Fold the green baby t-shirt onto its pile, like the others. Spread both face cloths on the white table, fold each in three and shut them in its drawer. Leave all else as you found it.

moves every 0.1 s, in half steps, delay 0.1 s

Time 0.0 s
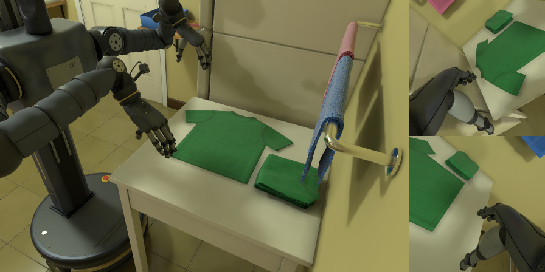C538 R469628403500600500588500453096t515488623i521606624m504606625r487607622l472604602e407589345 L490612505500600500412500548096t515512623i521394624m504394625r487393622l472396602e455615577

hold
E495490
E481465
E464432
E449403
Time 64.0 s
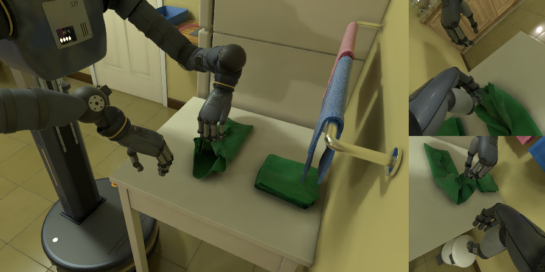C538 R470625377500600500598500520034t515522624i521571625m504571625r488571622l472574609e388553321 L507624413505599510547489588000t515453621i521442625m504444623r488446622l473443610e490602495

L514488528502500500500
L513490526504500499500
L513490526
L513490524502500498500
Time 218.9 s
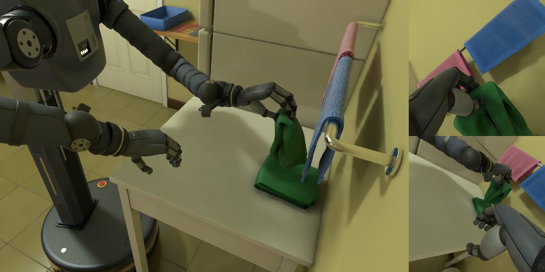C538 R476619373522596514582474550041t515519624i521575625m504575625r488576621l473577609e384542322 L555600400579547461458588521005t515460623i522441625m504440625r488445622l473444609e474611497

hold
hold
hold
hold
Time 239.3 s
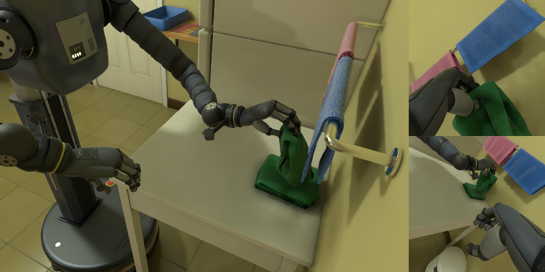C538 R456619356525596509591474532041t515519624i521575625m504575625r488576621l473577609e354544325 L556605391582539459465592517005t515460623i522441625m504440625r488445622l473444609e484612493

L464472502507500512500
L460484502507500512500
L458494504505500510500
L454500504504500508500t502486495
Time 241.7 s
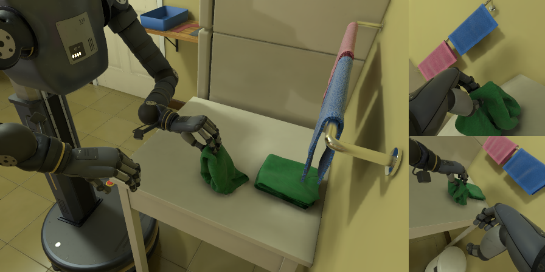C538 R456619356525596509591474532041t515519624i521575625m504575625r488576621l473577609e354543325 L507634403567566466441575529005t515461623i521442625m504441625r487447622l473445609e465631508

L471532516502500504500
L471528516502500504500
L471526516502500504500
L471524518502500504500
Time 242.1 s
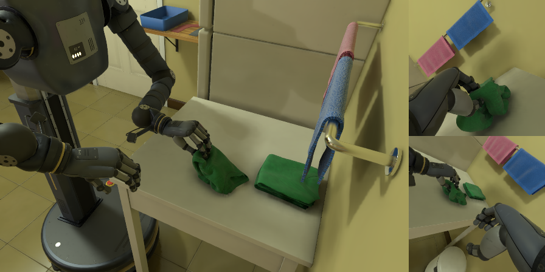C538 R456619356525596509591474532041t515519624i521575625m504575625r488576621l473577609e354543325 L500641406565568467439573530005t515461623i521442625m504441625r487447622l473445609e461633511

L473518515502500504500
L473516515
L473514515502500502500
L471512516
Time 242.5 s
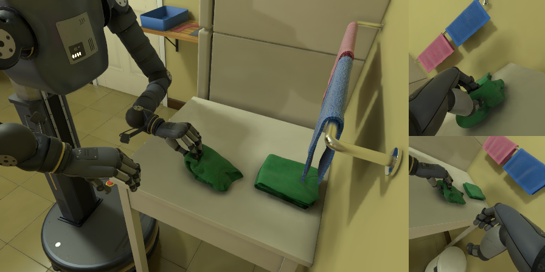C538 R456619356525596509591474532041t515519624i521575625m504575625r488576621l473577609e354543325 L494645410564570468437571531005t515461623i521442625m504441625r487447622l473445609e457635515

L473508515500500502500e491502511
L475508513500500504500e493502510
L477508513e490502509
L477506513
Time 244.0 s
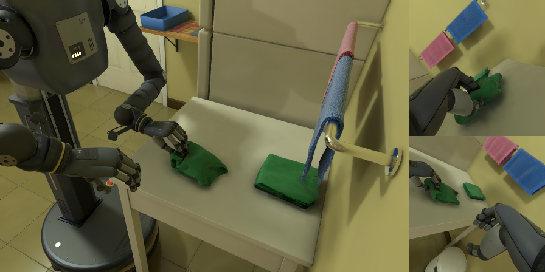C538 R456619356525596509591474532041t515519624i521575625m504575625r488576621l473577609e354543325 L484648415562572469436569532007t515463624i521441625m504440625r487443622l473441609e453636518

L494500502500498500500t500510500i500493500m500494500r500492500l500492500
L494500504t500506500i500496500m500496500r500495500l500495500
L492500504t500506500i500494500m500495500r500494500l500494500
L492500504r500496500l500496500
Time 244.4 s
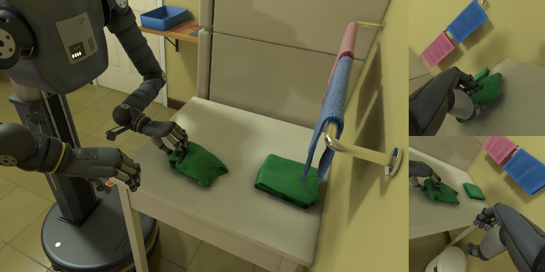C538 R456619356525596509591474532041t515519624i521575625m504575625r488576621l473577609e354543325 L483648415562572470435569532023t515473624i521435625m504434625r487434622l473433609e452637518

L488500507t500504500i500495500m500495500r500495500l500494500
L486500507r500496500l500496500
L484500509t500505500i500496500m500495500r500495500l500495500
L484500509i500497500
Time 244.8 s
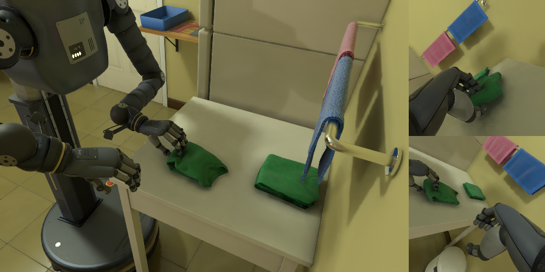C538 R456619356525596509591474532041t515519624i521575625m504575625r488576621l473577609e354543325 L481648416562572470435569532032t515476624i521429625m504429625r487429622l473427609e450637520

L483498511i500497500m500497500r500497500l500497500
L481494513500500502500t500503500i500497500m500498500r500498500l500498500
L483490513e500500508
L487488511502500502500m500499500r500499500l500499500
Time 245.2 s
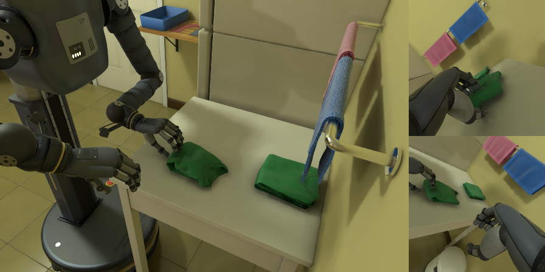C538 R456619356525596509591474532041t515519624i521575625m504575625r488576621l473577609e354543325 L477648419562573470435569532039t515480624i521426625m504426625r487425622l472423609e448637521

L496486506502502504500l500499500
L502484504502506506500
L506480508504508506500
L509478510504506508500t500501500i500499500m500499500r500499500l500499500
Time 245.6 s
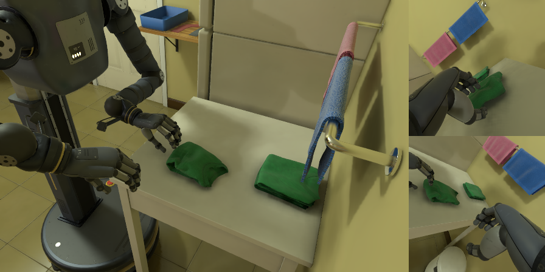C538 R456619356525596509591474532041t515519624i521575625m504575625r488576621l473577609e354543325 L476644420558575469434566535041t515481624i521425625m504425625r487425622l472422609e451636523

L511474509504506508500
L515470511504508508500
L519468511502508508500
L521470511502506506500
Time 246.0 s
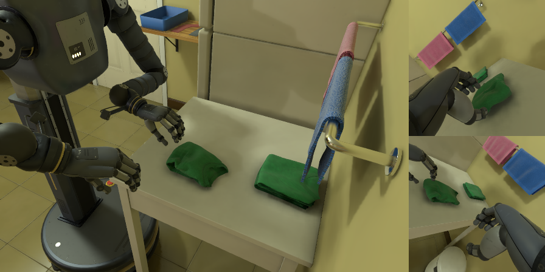C538 R456619356525596509591474532041t515519624i521575625m504575625r488576621l473577609e354543325 L478639423552579469432561541043t514482624i521424625m504424625r487424622l472422609e455634526

L512482507
hold
L500498500500500500500
hold
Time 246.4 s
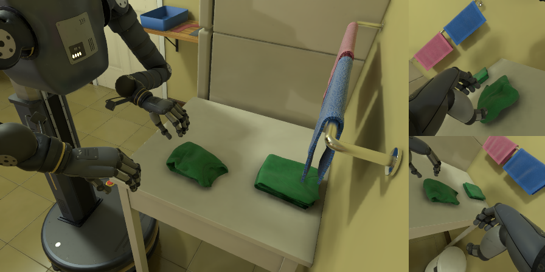C538 R456619356525596509591474532041t515519624i521575625m504575625r488576621l473577609e354543325 L480636424550581469432559543043t514482624i521424625m504424625r487424622l472422609e457633527

L500500500
R500500502
R505502510 L502500502502500502500
R509502520500502498500t500499500i500501500e506516494 L504500504502502504500
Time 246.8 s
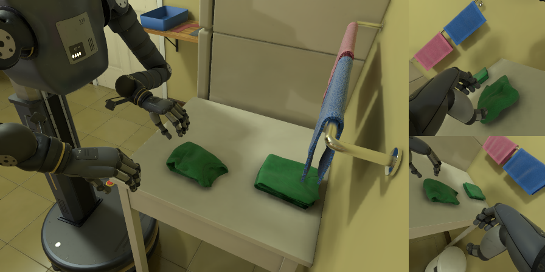C538 R456619357525596509591474532041t515519624i521575625m504575625r488576621l473577609e355544325 L480636424550581469432559543043t514482624i521424625m504424625r487424622l472422609e457632527

R513502525e504534492 L506500504502502506500
R515502527502504498500m500501500r500501500l500501500 L508500506504502506500e516490505
R516506529502504498500 L508500506504504506500
R516506531500504496500 L508500506504504506500r500499500
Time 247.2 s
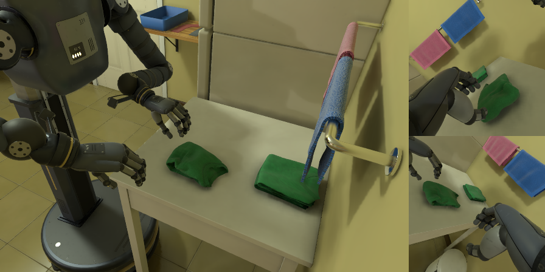C538 R459620362526596509591473530042t515518624i521576625m504575625r488576621l473578609e355550324 L481636425546583470430555545043t514482624i521424625m504424625r487424622l472422609e459631528

R518506535500504496500 L508500506504504506500
R518508539500504498500t500499500i500501500m500501500l500501500 L508500508506504506500
R520510539500504498500 L510500507506502508500
R520510539502504496500r500501500 L510502507506502508500t501501500m500499500l500499500
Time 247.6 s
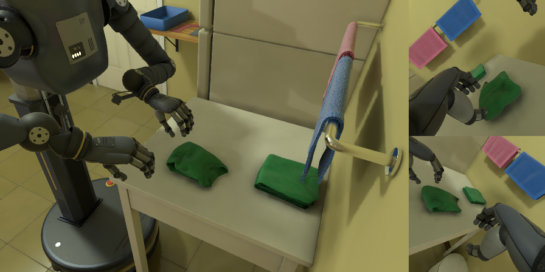C538 R462622369528596508591471528043t515518624i521576625m504576625r488577621l473578609e358563322 L483636426542586472429550550043t514482624i521424625m504424625r487423622l472422609e462629529

R522510541502504494500 L510502505504504508500
R522512545500506496500t500499500 L510502505505504510500
R520514547500506496500 L508504506507504510500
R522516547502506496500 L508504506507504510500
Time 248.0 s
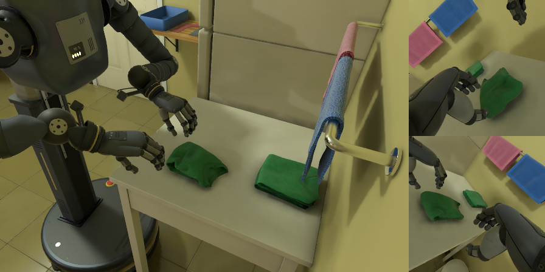C538 R468624380532594508591467523045t515517624i521577625m504577625r488577621l473579609e366585324 L485637428534591475427542554044t515483624i521424625m504423625r487423622l472421609e465626531

R523518549502506494500 L508504504506504508500
R523518551502506494500 L508504504506506508500i500499500
R521520555500506494500 L508504502507506510500
R523522555500508494500 L506504502507504510500
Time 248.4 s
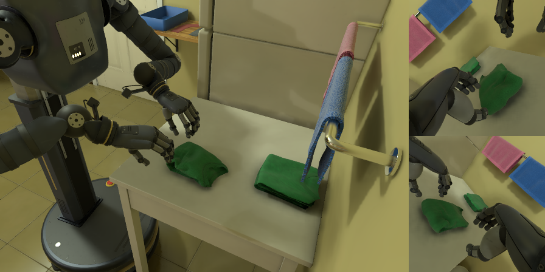C538 R473628390536593508591463519045t514517624i521577625m504577625r488577621l473579609e373605331 L487638429527594478427535559044t515483624i521424625m504423625r487423622l472421609e468624531

R521526553502508494500 L504506500507504510500
R516528547502508494500 L504506500506504508500
R512528539500506494500 L504508500504502506500
R512526533500506494500 L504512498504502504500
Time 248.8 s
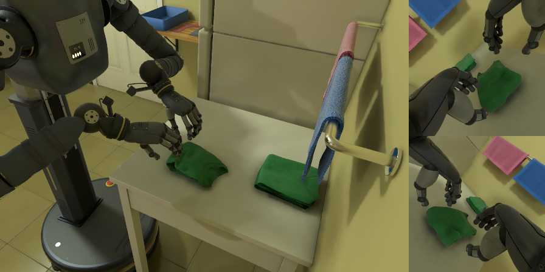C538 R478634401541591506590459513045t515517624i521577625m504577625r488577621l473579609e378620343 L488639429521596482427527562045t515483624i521423625m504423625r487423622l472421609e470623530

R509526524500506496500e502530530 L502516498
R505526518 L502518498502500502500
R503526512500502500500 L502522500502500504500
R503526512500502500500 L502522500
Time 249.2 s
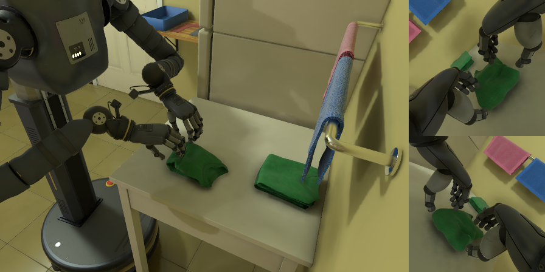C538 R479639406543590504590457510045t515517624i521577625m504577625r488577621l473579609e378624348 L488642429519597484427525563045t515483624i521423625m504423625r487423622l472421609e470623530

R503526510500502500500 L502522500502502502500
R502526508500502502500 L502522500502502502500e502498502
R502524506500502502500 L502520500502500502500e502498502
R502522504 L502518498
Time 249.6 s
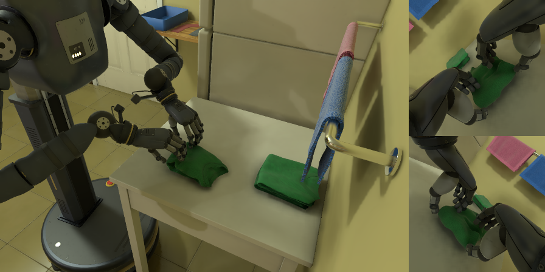C538 R480646408542591504590458509045t515517624i521577625m504577625r488577621l473579609e377628352 L489648429517598486427522564045t515483624i521423625m504423625r487423622l472421609e469623531

R500520502500502500500 L500516498500500502500
R498518502 L500514500
R500510502 L500510500
hold
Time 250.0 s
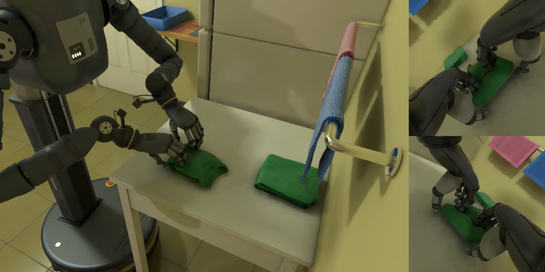C538 R480650409542591503590458508045t515517624i521577625m504577625r488577621l473579609e376629354 L489651428516598486426521564045t515483624i521423625m504423625r487423622l472421609e469624531

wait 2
Li499500500
R500502500
R500504500 L500504500
R500504500 L498506498
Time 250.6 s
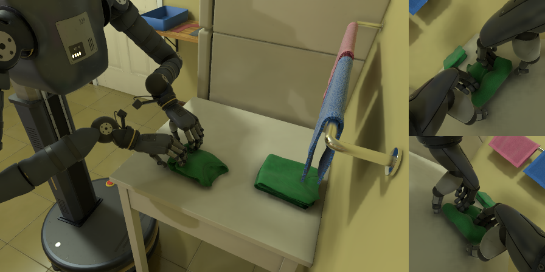C538 R480650409542591503590458508045t515517624i521577625m504577625r488577621l473579609e376629354 L489651428516598486426521564045t515483624i521423625m504423625r487423622l472421609e468624531

R500504500 L498506498
R502504500 L498506498502500502500
R502506500 L498508498i501501501
Rt501502500m500499500r500494500l499495500 Lt500498500i501501500m500501500r500505500l500505500
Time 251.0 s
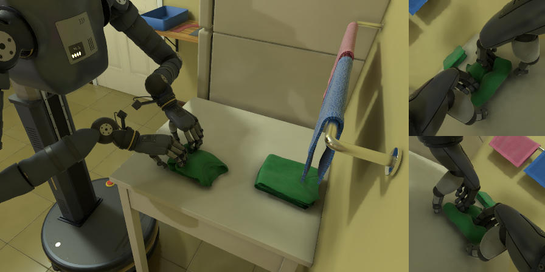C538 R480651409542591503590458508045t514517624i521577625m504577625r488577621l473579609e376629354 L488652428516598486426521564044t515482624i520423625m504423625r487423622l472421609e468624531

Rt501507500i500497500m500498500 Lt501493500i500504500m500502500
R502506498t501512499i500494500m500496500l500495500 L500506498t501488498i500506499m500504499r500505500l500505500
Rt501514498i500492499m500495499r500498500 Lt502485498i500508499m501505499
R502502500t501511498i500493499m500495499r500497500l500497500 Lt501488498i500509499m501505499r500503500l500503500
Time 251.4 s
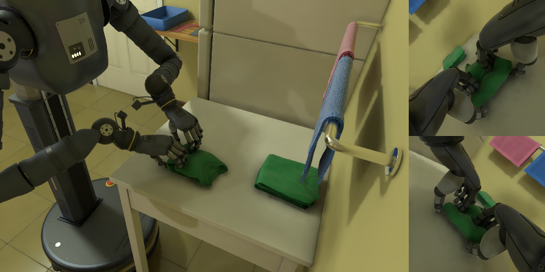C538 R480651409542591503590458508036t515523624i521574625m504575625r488572621l472574609e376629354 L488652428515598486426521564037t515477624i521424625m504425625r487428622l472426609e468624531

Rt500505499m500496499r500495500l500495500 Lt500499500i500505500m500503500r500503500l500503500
R500502500t500499500m500497500r500495500l500495500 Lt499503501m500502500r500504500l500504500
R502502500t500496501i500500501r500496500l500496500 L500504500t499505502m500502501r500504500l500504500
R502502500t500495502l500497500 Lt500504501
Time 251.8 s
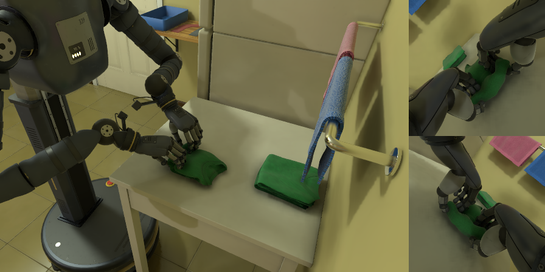C538 R480652409542591503590458508021t516532622i521567624m504570624r488567621l473570609e376629355 L488652428516598486426521564026t516469623i521428625m504429625r487431622l472429609e468624530

Ri500501501r500498500 L500506500l500502500
R500502500r500498500l500498500 Lr500502500l500502500
R502504500m500499500r500498500l500498500 Lt500501500
Ri500499500
Rr500499500 Lt500501501
Rt500498501i500499500m500500501 Lr500499500
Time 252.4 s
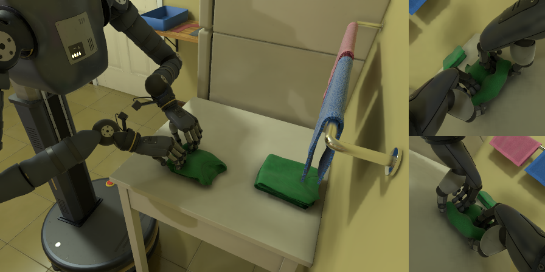C538 R481652409542591503590458508024t516529624i521568625m504568625r488563621l473565609e376629355 L488652427516598486426521564030t515474624i521428625m504430625r487435622l472433609e468624530

R502506500t500496501i500502500m500502501r500504500l500504500 Lt500502500i500501500m500499500r500497500l500497500
Rt499494500i500503500m500503500r500507500l500508500 Lt500503500r500494500l500494500
R502506500t500493500i500504500m500503500r500508500l500508500 Lt500503500m500498500r500493500l501493500
R502504500t499492501 Lr500495500
Rt500491501 Lt500502500
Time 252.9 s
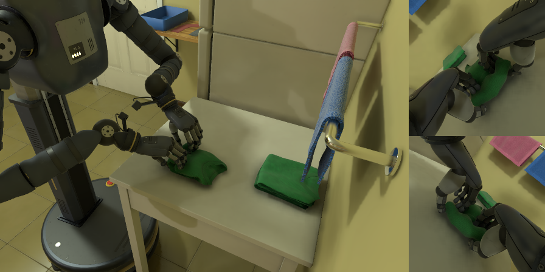C538 R481652409542591503590458508028t515528623i521571625m504571625r488571622l473573609e376629355 L488652427516598486426521564033t515476624i521428625m504429625r487428622l473427609e468624530

R500506500t499493501i500498500m500499500r500499500l500499500 Lt500498500m500501500r500505500l500505500
Rt500499501i500498500r500494500l500495500 Lt500493499i500503500m500502500
Rt500504500i500497500m500498500 Lt501488498i500506499m500503499
R502506500t501509499i500495499m500497499l500496500 Lt501489498i500507499m500503499
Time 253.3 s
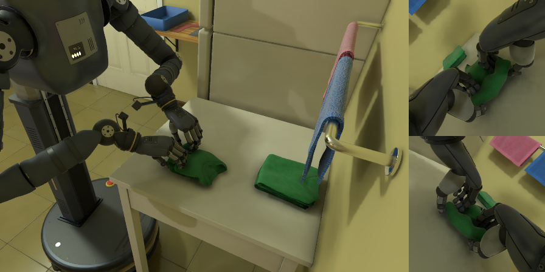C538 R481652409542591503590458508026t515528623i521570625m504570625r488567622l473570609e376630355 L488652427516598486426521564026t515471624i521428625m504430625r487433622l473431609e468624530

Rt501512497i500493498m500496499r500498500l500497500 L502506500t501489497i500509498m500504499r500502500l500502500
R502504500m500496499r500498500 Lt500492498m500504500
R502502500t501508498i500495499m500496499r500497500l500497500 L500506500t500493498i500508499r500502500l500502500
R502502500 Li500507499m500503500r500502500l500502500
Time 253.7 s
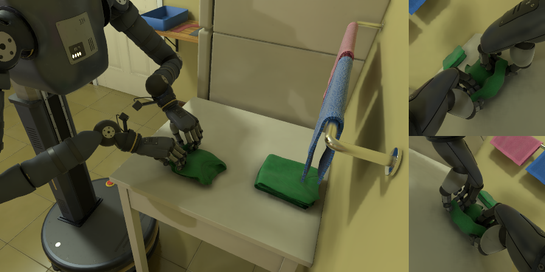C538 R481653409542591503590458508010t516539621i521564624m504566624r488564622l473567609e376630355 L489652427516598486426521564013t516461621i521432625m504434625r487435622l473433609e468624530

R502502500i500497500m500498500l500498500 Lt500496499i500507499m500503499r500503500l500502500
Rt500501500m500498500r500498500l500498500 Lt500498500l500503500
R502502500t499498501i500499500l500498500 L498504500t500501501i500505500m500502500r500502500
Rt499496501m500499500r500498500l500498500 Lt500503501i500503499
R500502500t499496502i500500501m500500501r500498500 L498506500t500504501r500502500l500501500
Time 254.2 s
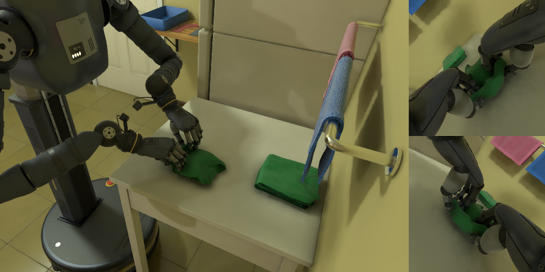C538 R482653409542591503590458508008t516540621i521563624m504564624r488562622l473564609e376630355 L489652427516598486426521564011t516461622i521434625m504435624r487438622l472436609e468624530

R500504500t499496502i500501501 Li500502500l500502500
Rt500496502 Lt500503501
Rm500499500r500498500l500498500 Lt500503501l500501500
R502506500r500499500 Lt500498500i500504499
Rt499494501r500501500l499501500 L500508500t500494499i500506499m500502500
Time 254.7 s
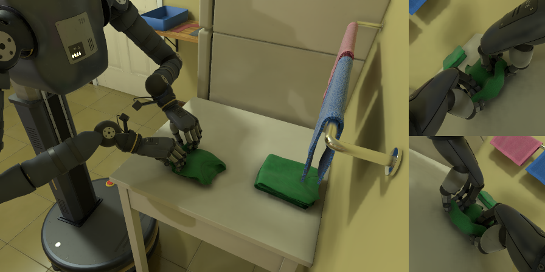C538 R482653409542590503590457508011t516538623i521563625m504564625r488560622l473562609e376630355 L489652427516598486426521564017t516466623i521433625m504436625r487440622l472438609e468624530

Rt500497501r500499500l500499500 Lt501489497i500508498m500503499
Rt500501500i500498500m500499500 L500506500t501489497i500508498m500504499r500501500
R502506500t500506499i500495499m500498499 Lt501491497i500509498m500504499l500501500
Rt501506498 L500508500t500494498i500508498
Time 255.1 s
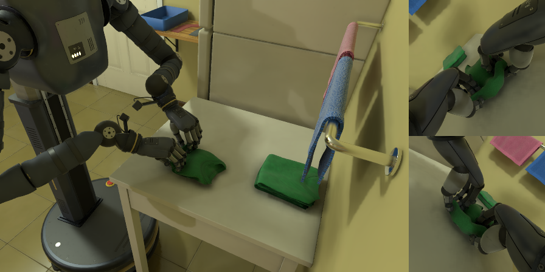C538 R482653409542591503590458508010t516538623i521563625m504563625r488559622l473561609e376630355 L489652427516598486426521564008t516459622i521435625m504437625r487440622l472438609e468624530

Rt501509497i500494498m500496499 Lt500494498i500508498m500504499r500501500
R502504500t501509497i499494498r500499500 Lt501493498i500508498m500504499r500501500l500501500
R502504500 L498506500
R502506500l499499500 Lt501493497i499509498m500504499r500501500
Ri500494498m500497499r500499500 Lt501493497r500501500l500501500
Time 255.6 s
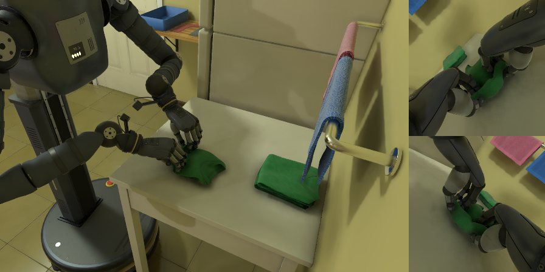C538 R482654409543590503590457508005t516541622i520561625m504562625r488558622l473560609e376630356 L489652427516598486426521564007t516459622i521436625m504438625r487442622l472440609e468624530

Lm500505499
L500508500
R502506498 L500506500
L500506500t501492497r500501500
R502508500
hold
R502506498 L500506500
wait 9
R502496496500500500500 L500496498500498498500
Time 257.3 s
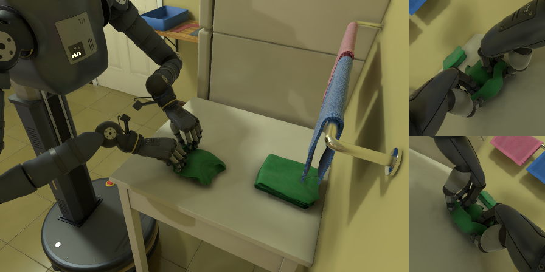C538 R482654409543590503590457508005t516541622i521561624m504562625r487558622l472560609e377630356 L489652427516598486426521564006t516459622i520437625m504438625r487443622l472440609e469624530

R502484494500498498500 L502486496498496496500
R501472490502496496500 L502480494496496494500i500508498l500501500
R501466490502494494500 L504474494494494492500
R503462488502494492500 L504468494491494490500
